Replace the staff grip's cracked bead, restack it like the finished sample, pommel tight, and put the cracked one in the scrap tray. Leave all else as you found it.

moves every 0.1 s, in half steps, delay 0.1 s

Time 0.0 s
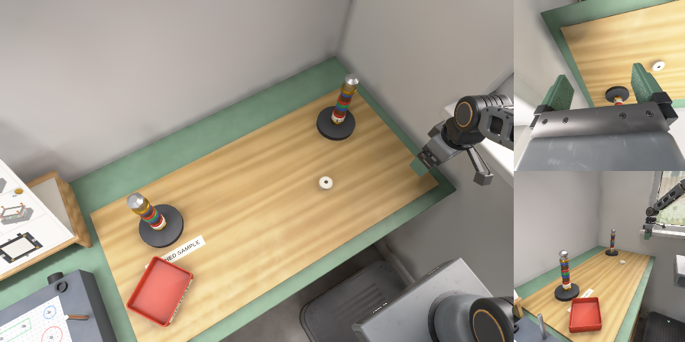C566 R604678333500600501413500451094e607580263

hold
R494496504500502500500
R484492509500506500500
R466482517500512500500
R444472528500518500500
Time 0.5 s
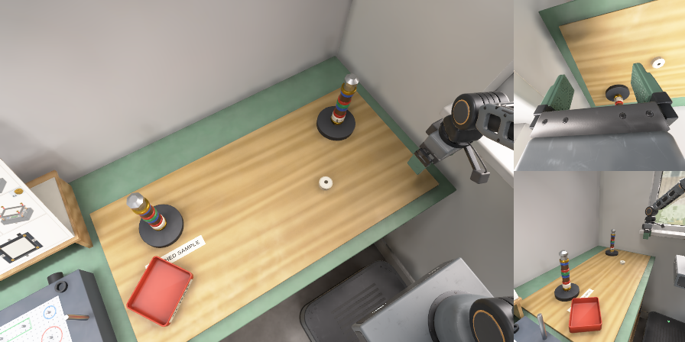C566 R602677334500600501411500453094e607580263

R428462537500524500500
R420458542498528499500
R414456544500530500500
R414456546500530500500
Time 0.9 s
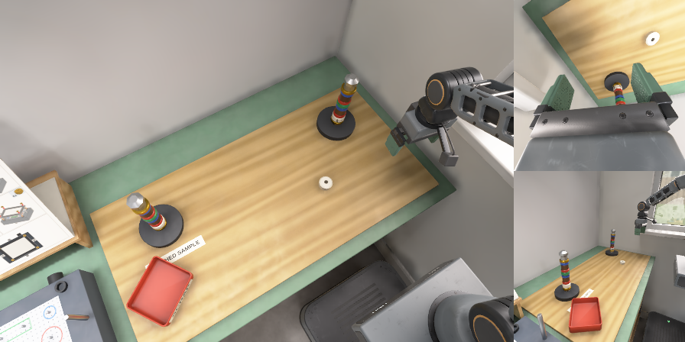C566 R586669342500600500404500470094e603582266

R417456543500528500500
R425460540500526500500
R441470531499520502500
R460480521499514502500
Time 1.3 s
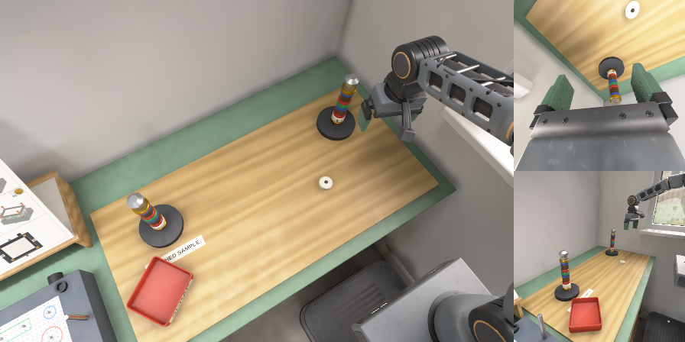C566 R569660350501600500400501490094e597585273

R479488511
hold
hold
hold
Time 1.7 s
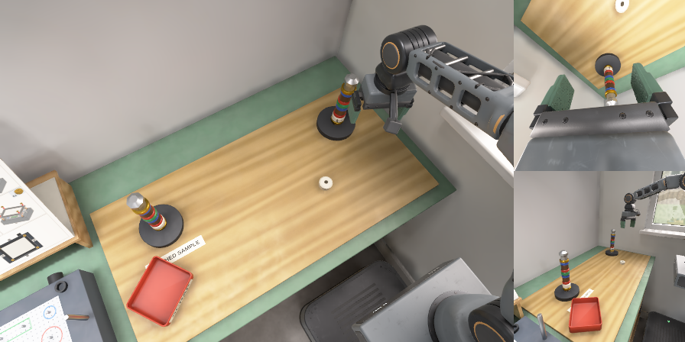C566 R565657352500600499400500494094e594587276

hold
hold
B505500500
B515500500
R499502504500502500500 B523500500
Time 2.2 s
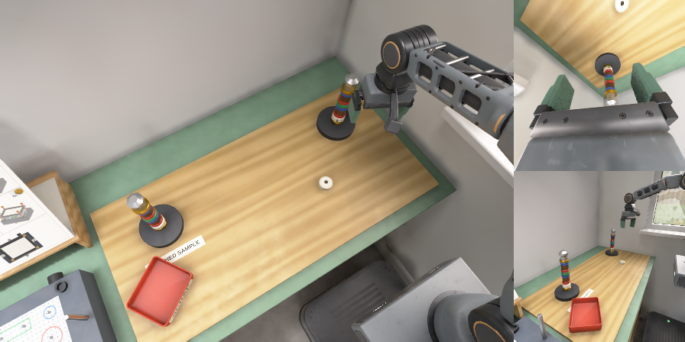C566 R564657353500600500400500494094e594587276

B521500500
B511500500
hold
R501498496
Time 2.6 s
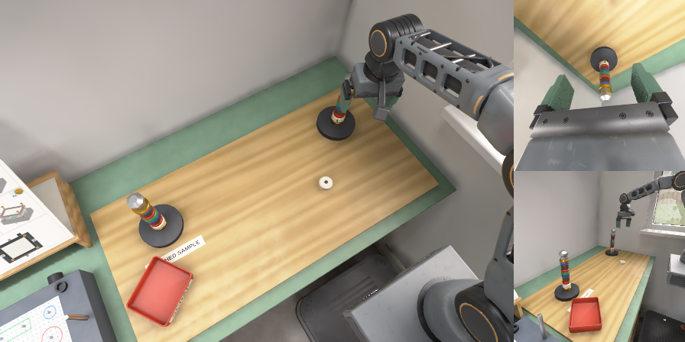C566 R561658360500600500400500495094e590587283

hold
hold
hold
hold
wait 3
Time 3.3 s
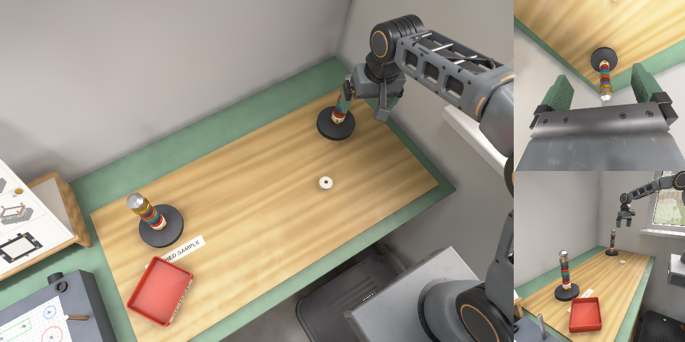C566 R561658359500600500400500495094e590587283

hold
R500500500500502500500
R500500504500512500500
R500502511500528500500
R498504521500552500500
R500506528500572500500
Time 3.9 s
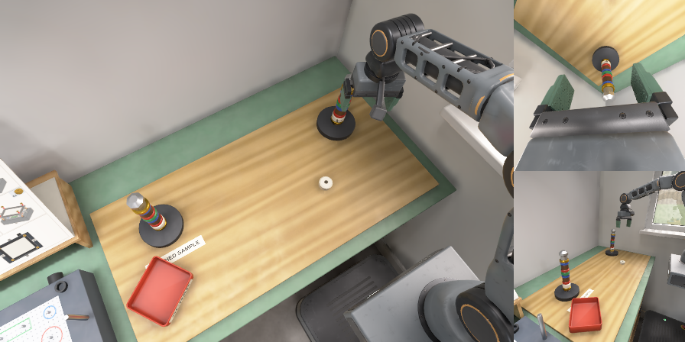C566 R561658360500600500400500505094e590588284

R500506532500584500500
R500506534500588500500
R499506536500592500500
R499506536501594498500
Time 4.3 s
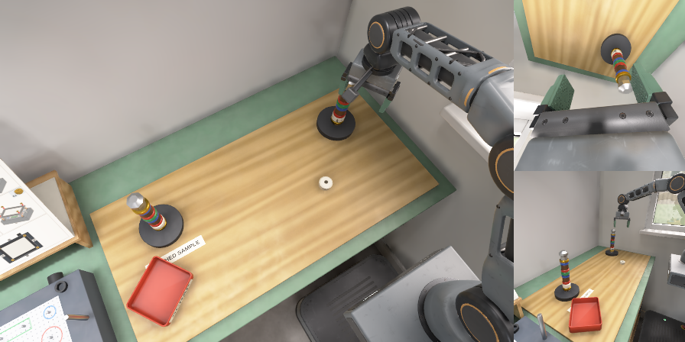C566 R561659367499600499419500559094e589591289

R500506534501592498500
R500506534500592500500
R500506534502592501500
R500506534500592500500
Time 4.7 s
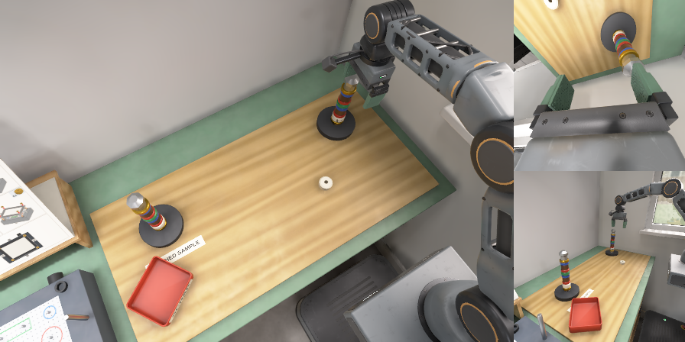C566 R561660374499600500474500597094e588597296

R500506534500590500500
R499506536501592498500
R500506534501592498500
R500508534502590501500
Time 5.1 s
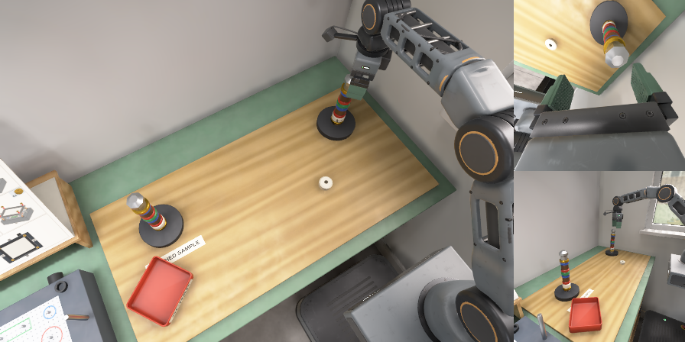C566 R560661381499600500532500595094e587603302

R500514532502578501500
R499522530500564500500
R496526522500538500500
R498524512500516500500
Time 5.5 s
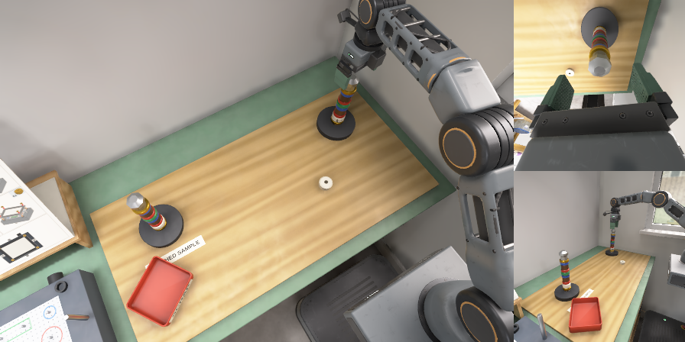C566 R560664389499600501584500554094e586610308

R499514504
hold
hold
hold
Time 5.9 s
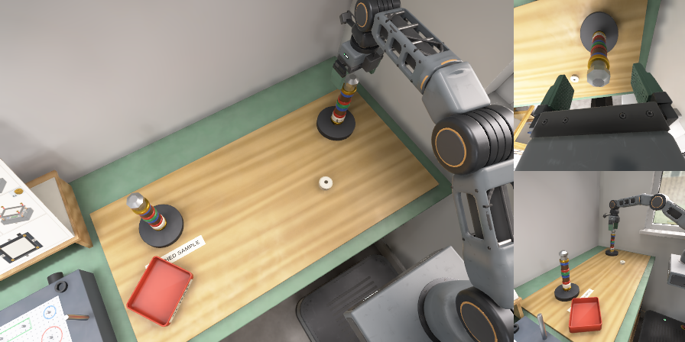C566 R560668390499600501588501548094e585613309

hold
R501506498500502500460
R499514497501502498460
R500522496501502498460
R500526496500502500500
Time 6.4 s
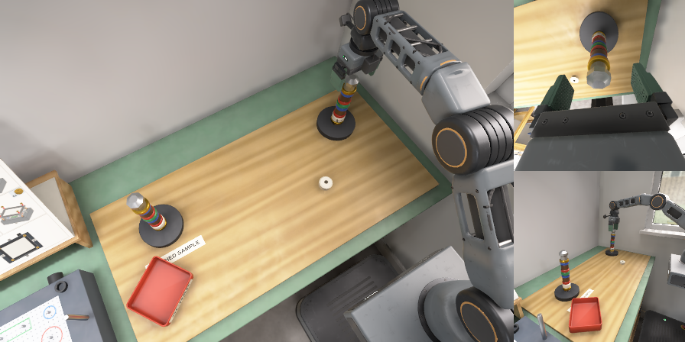C566 R560669390500600501588500548094e585613309

R501524498500502500467
R500518500
hold
hold
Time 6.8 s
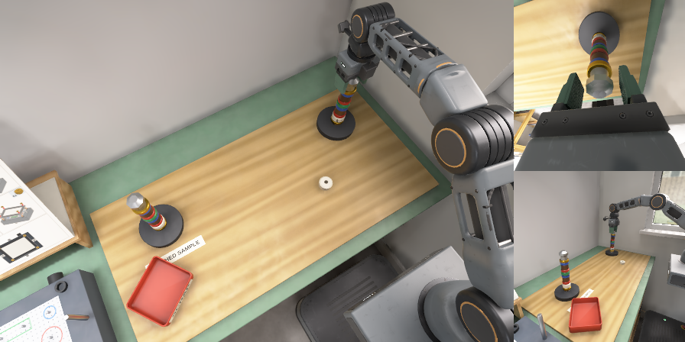C566 R560674389500600501589500546054e585613309

R500500500
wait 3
R500500500500500500479
hold
hold
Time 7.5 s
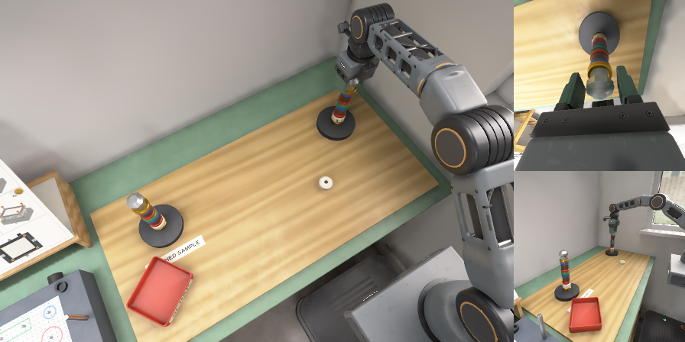C566 R560674389500600501589500547052e585613309

hold
hold
hold
hold
R500500500500500500490
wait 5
R501504498
R501510498499498502500
R501510498499490502500
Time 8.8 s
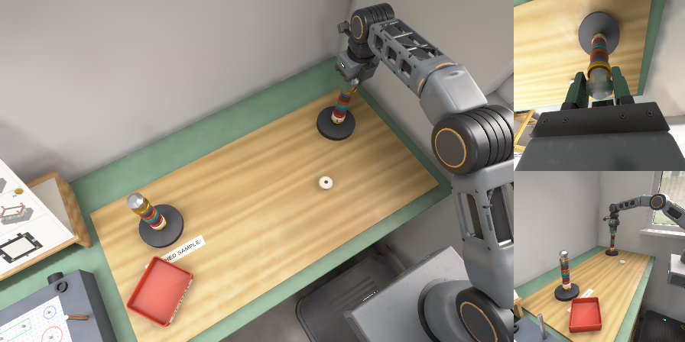C566 R560674389500600501588500547038e585613309

R501510498499484502500
hold
hold
hold
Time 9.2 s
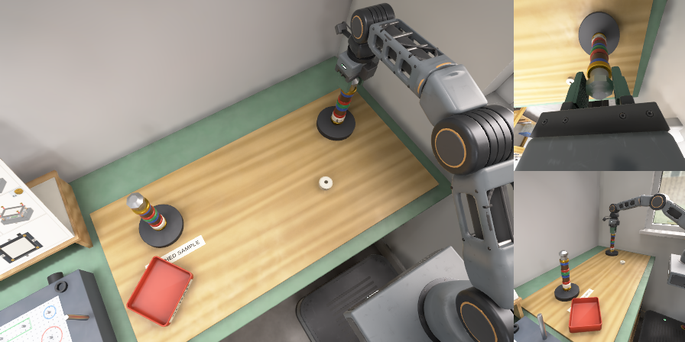C566 R560674389500600501585500553038e585613309

R501510498499474502500
R501510498497444501500
R501510498497416501500
R501508498497398501500
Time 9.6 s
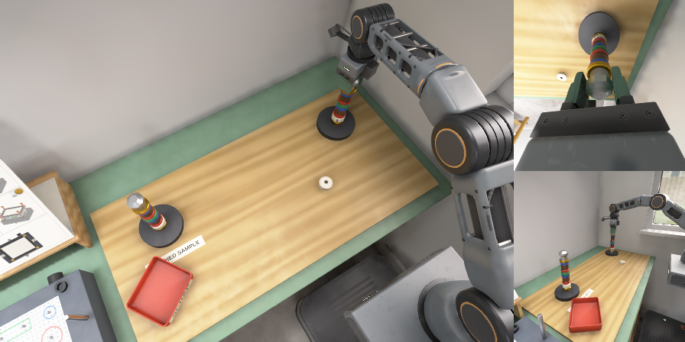C566 R560674389500600501573499568038e585613309

R503506499497390501500
R503506499497386501500
R503504499498386499500
R502502501498386499500
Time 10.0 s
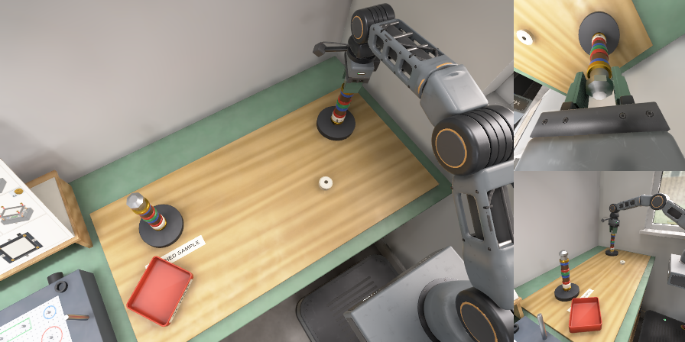C566 R560674389499600501494499600038e585613309

R502502501498388499500
R502500501498386499500
R502500501498386499500
R502500501498386499500
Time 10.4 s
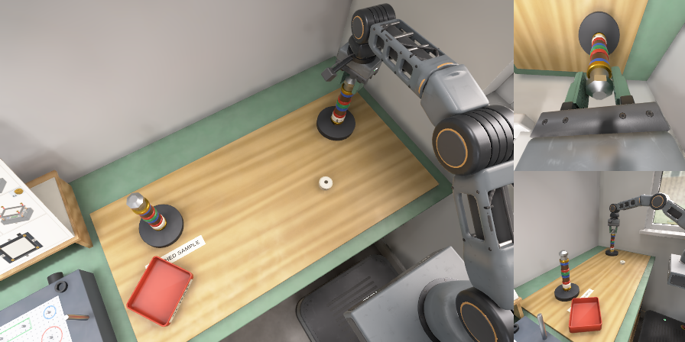C566 R560674389499600501430499571038e585612309

R501500503498384499500
R501500503500386500500
R501500503500388500500
R501500503500386500500
